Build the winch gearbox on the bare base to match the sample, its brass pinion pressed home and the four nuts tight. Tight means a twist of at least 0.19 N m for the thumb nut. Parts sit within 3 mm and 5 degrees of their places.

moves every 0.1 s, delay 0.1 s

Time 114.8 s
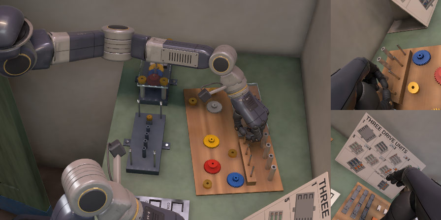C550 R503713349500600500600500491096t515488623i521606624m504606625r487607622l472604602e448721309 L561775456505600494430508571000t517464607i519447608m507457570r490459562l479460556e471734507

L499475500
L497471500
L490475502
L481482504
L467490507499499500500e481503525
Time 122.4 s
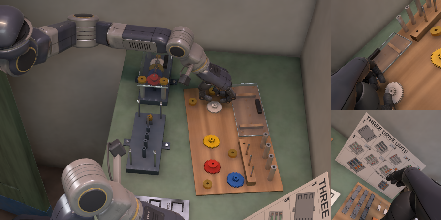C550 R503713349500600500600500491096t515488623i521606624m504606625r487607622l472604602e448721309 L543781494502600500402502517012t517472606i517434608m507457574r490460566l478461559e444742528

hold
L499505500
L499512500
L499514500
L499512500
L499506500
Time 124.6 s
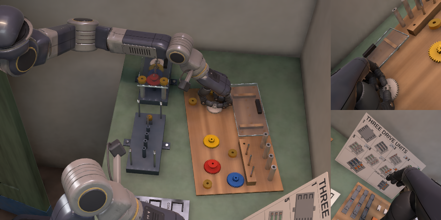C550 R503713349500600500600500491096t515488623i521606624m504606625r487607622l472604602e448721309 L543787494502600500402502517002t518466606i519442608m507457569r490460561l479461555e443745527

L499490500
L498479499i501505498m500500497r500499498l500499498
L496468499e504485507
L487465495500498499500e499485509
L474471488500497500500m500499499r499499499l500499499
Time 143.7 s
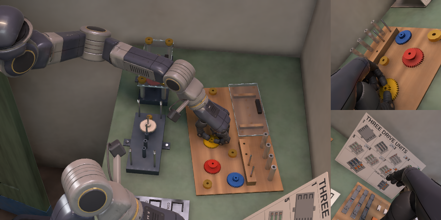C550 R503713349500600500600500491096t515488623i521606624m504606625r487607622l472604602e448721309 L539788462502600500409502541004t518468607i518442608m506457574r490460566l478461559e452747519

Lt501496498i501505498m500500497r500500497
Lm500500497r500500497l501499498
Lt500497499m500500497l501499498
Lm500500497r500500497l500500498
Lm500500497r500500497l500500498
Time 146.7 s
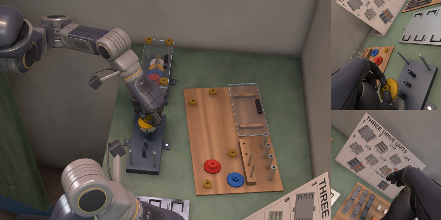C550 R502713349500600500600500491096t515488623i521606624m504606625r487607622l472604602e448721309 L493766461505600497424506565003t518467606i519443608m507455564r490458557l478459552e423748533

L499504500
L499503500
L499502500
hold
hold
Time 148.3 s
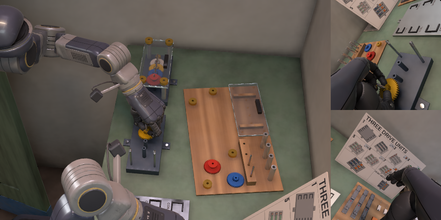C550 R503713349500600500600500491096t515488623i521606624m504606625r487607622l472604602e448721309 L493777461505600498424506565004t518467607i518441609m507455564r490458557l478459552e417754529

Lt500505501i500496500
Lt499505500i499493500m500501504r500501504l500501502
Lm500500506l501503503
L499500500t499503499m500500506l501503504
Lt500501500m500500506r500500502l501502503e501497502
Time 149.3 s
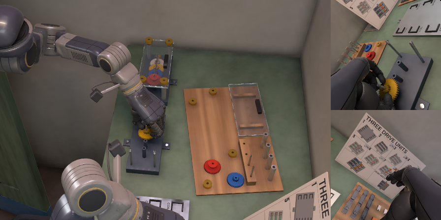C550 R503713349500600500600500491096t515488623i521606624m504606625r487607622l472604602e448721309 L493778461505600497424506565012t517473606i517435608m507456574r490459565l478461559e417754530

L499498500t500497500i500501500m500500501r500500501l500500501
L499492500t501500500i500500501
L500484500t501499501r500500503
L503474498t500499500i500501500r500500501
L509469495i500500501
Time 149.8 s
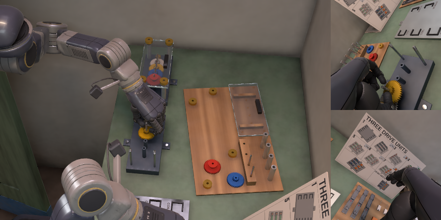C550 R503713349500600500600500491096t515488623i521606624m504606625r487607622l472604602e448721309 L493773461505600497424506565008t518470606i518437607m507456574r490460566l478461559e419752531

L521476490l501500500
L532488485500499500500i500499500e542485496
L540496481499498499500e543487490
L544499479499498499500
L545500479499498499500
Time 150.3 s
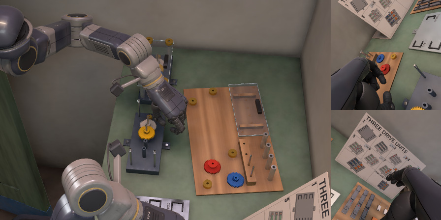C550 R503714349500600500600500491096t515488623i521606624m504606625r487607622l472604602e448721309 L510764454505600497423506563007t517469606i518437608m507456574r490460566l479461559e439744530

L545501479500498499500
L545502480500498499500e535489477
L545502480499498499500e533488476
L545501480499498499500e531489473
L546501479499498499500e530489470
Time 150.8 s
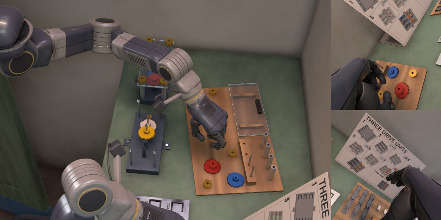C550 R503714349500600500600500491096t515488623i521606624m504606625r487607622l472604602e448721309 L535765442505600496421506561008t517469606i518437608m507456574r490460566l479461559e460738518

L546501479499498498500
L544502481500498498500
L539503483500498499500
L532505486500498499500
L519508493
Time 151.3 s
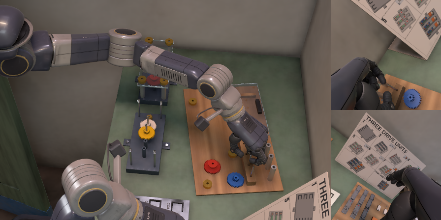C550 R503714349500600500600500491096t515488623i521606624m504606625r487607622l472604602e448721309 L559766430505600495419507558008t517469606i518437608m507456574r490460566l479461559e475732499

L507511499
L502508501
L500504502
L499501501
hold
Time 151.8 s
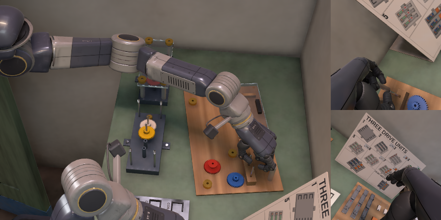C550 R503713349500600500600500491096t515488623i521606624m504606625r487607622l472604602e448721309 L563770429506600496418507557008t517469606i518437608m507456574r490460566l479461559e477732494

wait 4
L499500501
hold
hold
L499499501
hold
hold
L499506501
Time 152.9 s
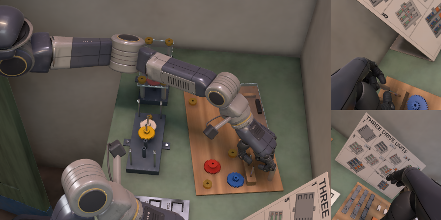C550 R503713349500600500600500491096t515488623i521606624m504606625r487607622l472604602e448721309 L563770429506600496418508557008t517469606i518437608m507456574r490460566l479461559e477732494

L499512501e499503499
L499513500499499500500
L499510501
L499506501
hold
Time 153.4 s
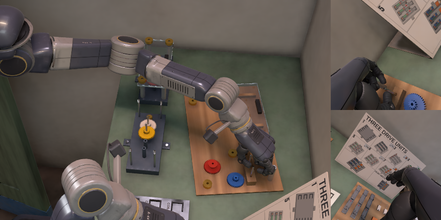C550 R503713349500600500600500491096t515488623i521606624m504606625r487607622l472604602e448721309 L563775429506600495418508557008t517469606i518437608m507456574r490460566l479461559e477734494

hold
Lt500496500i500504500
Li500505500
hold
Lt500498500i501505500
Li501505500
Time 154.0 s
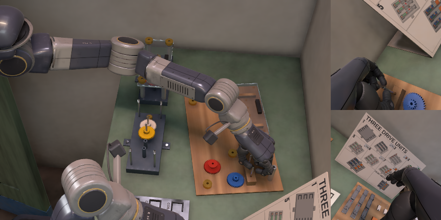C550 R503713349500600500600500491096t515488623i521606624m504606625r487607622l472604602e448721309 L563776430506600495418508557002t517465606i518441608m507456574r490460566l479461559e476734494

Lt500498500i501505500
Lt500498500i500505500
Lt500497500i500504500
Lt500500499i500501499
Lm500500498r500500498l500500499
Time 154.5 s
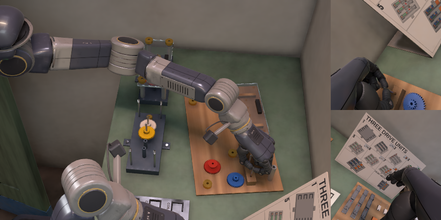C550 R503713349500600500600500491096t515488623i521606624m504606625r487607622l472604602e448721309 L563776430506600495418508557000t517463606i519447609m507456574r490460566l479461559e476734494

Lm500500497r500500497l500500498
Lt500498499i500502499
Lm500500498r500500498l500500498
hold
hold
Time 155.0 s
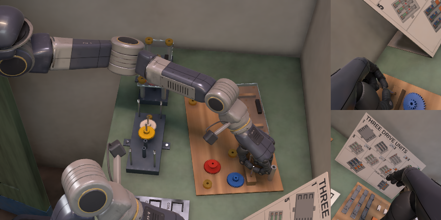C550 R503714349500600500600500491096t515488623i521606624m504606625r487607622l472604602e448721309 L563776430506600495418508557000t517464606i519447608m507456571r490460563l479461557e476734494

L498492500
L498483500
L499473501
L497469501
L487474504e499490511
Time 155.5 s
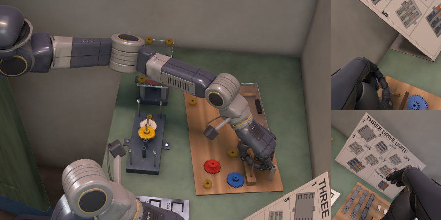C550 R503714349500600500600500491096t515488623i521606624m504606625r487607622l472604602e448721309 L563769430506600495418508556000t517464606i519447608m507456570r490460563l478461556e477732494

L476483509e492497521
L463490514500499500500e484506529
L452495516e478511534
L448497517500499500500
L447497517500499500500
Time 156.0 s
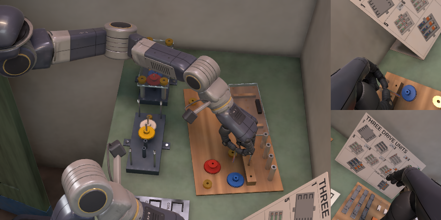C550 R503714349500600500600500491096t515488623i521606624m504606625r487607622l472604602e448721309 L548761435507600495417509556000t517464606i519447608m507456570r490460562l478461556e471732508

L447497517500499500500
L447497517500499500500e470511525
L448497518e469509524
L448497518500499501500e467509522
L447497517e465510519
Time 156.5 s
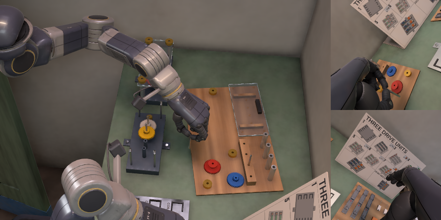C550 R503713349500600500600500491096t515488623i521606624m504606625r487607622l472604602e448721309 L519759444509599495416511554000t517464606i519447608m507456570r490460562l478461556e453740523

L449497516500499500500e464510516
L455501514e464511513
L464505512e468511508
L478510507500500501500e476510503
L491514503e485509500
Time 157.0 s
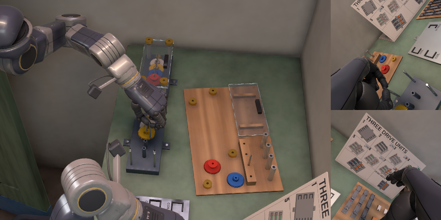C550 R502713349500600500600500491096t515488623i521606624m504606625r487607622l472604602e448721309 L493759453510599494415511552000t517464606i519447608m507456570r490460562l478461556e431747531

L497510501
L499504500
L499501500
hold
hold
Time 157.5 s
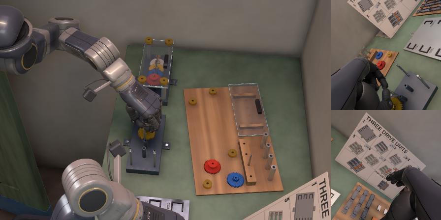C550 R503713349500600500600500491096t515488623i521606624m504606625r487607622l472604602e448721309 L492763453509599494415511552000t517464606i519447608m507456570r490460562l478461556e428749531

hold
L500499500500500499500
hold
hold
hold
L499500500
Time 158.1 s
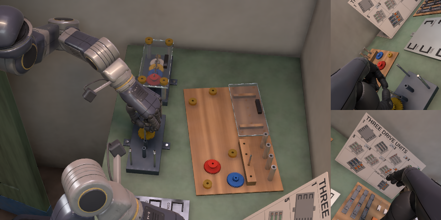C550 R503713349500600500600500491096t515488623i521606624m504606625r487607622l472604602e448721309 L492763453510599494415511552000t517464606i519447608m507456570r490460562l478461556e428749531

hold
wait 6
L499500499499500499500
L499501499
L499501500
L499501501
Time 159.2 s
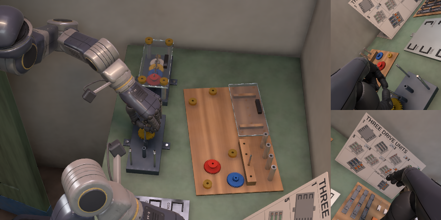C550 R503713349500600500600500491096t515488623i521606624m504606625r487607622l472604602e448721309 L492764453511599493415512552000t517464606i519447608m507456570r490460562l478461556e427750531

L499503500
L499504500
hold
hold
hold
L499504500
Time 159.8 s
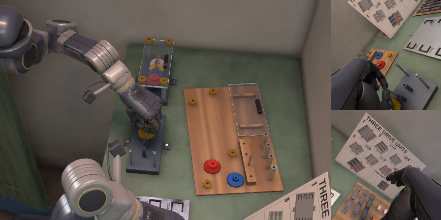C550 R503713349500600500600500491096t515488623i521606624m504606625r487607622l472604602e448721309 L492765453511599493415513552000t517464606i519447608m507456570r490460562l478461556e426751530

L499509500t501499500i500502499
L499513500
L499514500
L499512500
L499507500
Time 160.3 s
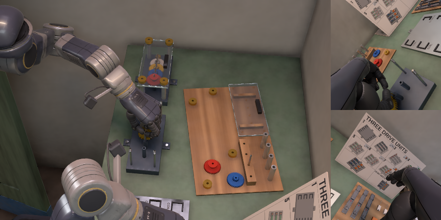C550 R503713349500600500600500491096t515488623i521606624m504606625r487607622l472604602e448721309 L492771453511599493415512552000t518464606i519447608m507456570r490460562l478461556e422754529

L499503500t500499500i500501500
Lt500501500i500499500
Lt500502500i500498500
Lt500504501i499496500
Lt500505501i499495500
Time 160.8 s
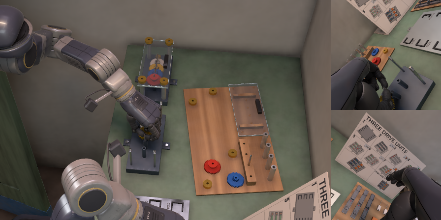C550 R503713349500600500600500491096t515488623i521606624m504606625r487607622l472604602e448721309 L492773453511599493415512552000t517465606i519446608m507456570r490460562l478461556e421755529

Lt500503500i499493500m500500502r500500502l500500501
Lt500500499l500500502
Lt500499500r500500502
Lm499500502r500500502l501500502
hold
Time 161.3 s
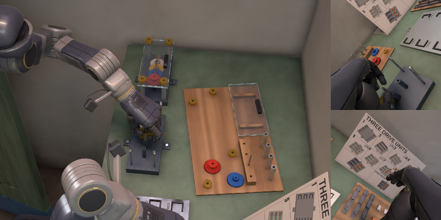C550 R503713349500600500600500491096t515488623i521606624m504606625r487607622l472604602e448721309 L492772453511599493415513552006t517468607i518438608m506456573r490460565l479461559e421755529

hold
L499492500t500505500i499495500m500500501
L501484500
L507476498500501500500
L516473494500503500500i500499500
L528481488501507501500e543477499
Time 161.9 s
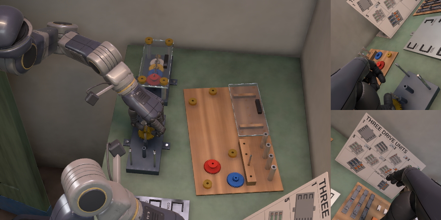C550 R502713349500600500600500491096t515488623i521606624m504606625r487607622l472604602e448721309 L495765452511599493416513553013t517473607i517433608m506456574r490460566l479461559e427751530

L539494484502511501500e544479494
L545503482502513501500e541485487
L546507481501513501500e538488483
L546509481501513501500
L546510482501513500500
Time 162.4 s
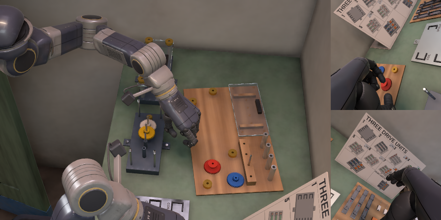C550 R503714349500600500600500491096t515488623i521606624m504606625r487607622l472604602e448721309 L520764442505600495431507572013t517473607i517433608m506456574r490460566l479461559e454740522

L546510482501512500500
L547511482502512501500
L547511482502512501500e535485462
L545513483502512500500e531487458
L536520486501510500500e523493460
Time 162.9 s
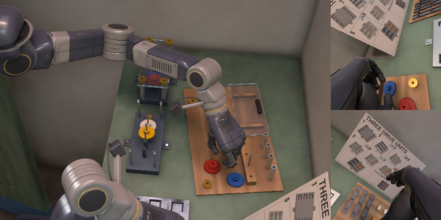C550 R503714349500600500600500491096t515488623i521606624m504606625r487607622l472604602e448721309 L546770432501600497450503587013t517473607i517433608m506456574r490460566l479461559e473733502

L525527490501507500500
L514525497
L504519501500501499500
L499511502
L498505501
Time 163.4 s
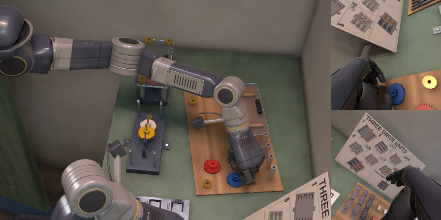C550 R503714349500600500600500491096t515488623i521606624m504606625r487607622l472604602e448721309 L553781429501600497456503590013t517473607i517433608m506456574r490460566l479461559e477734493

L499501501
hold
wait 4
L498499501
hold
hold
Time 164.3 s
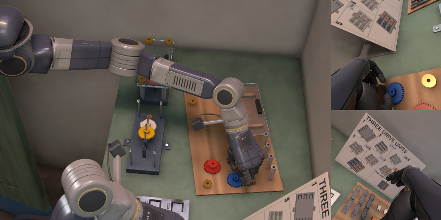C550 R503713349500600500600500491096t515488623i521606624m504606625r487607622l472604602e448721309 L553781429501600497456503590013t517473607i517433608m506456574r490460566l479461559e477735493

hold
L499506501
L499513500501500500500
L499514500
L499511500
